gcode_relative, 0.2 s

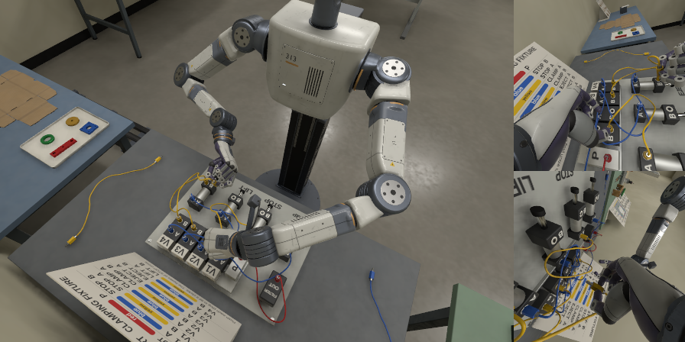R 482 -114 163, 92 -12 -37, 13 99 0, 3, tips 19 34 106, 19 58 107, 6 45 63, -11 43 56, -23 42 51. L 608 6 150, -30 -16 -94, -45 89 0, 21, tips 15 -22 124, 15 -72 125, 6 -43 74, -10 -40 67, -22 -39 60. Base. Camera 814 210 897, -51 -26 -82, -50 87 3

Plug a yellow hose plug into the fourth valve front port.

T1 G91 G1 X-14.4 Y18.2 Z-16.2 A-0.3 B-2.4 C0.0 S0.0
T2 G91 G1 X0.3 Y1.8 Z-0.1 A0.2 B0.0 C-0.4 S21.1
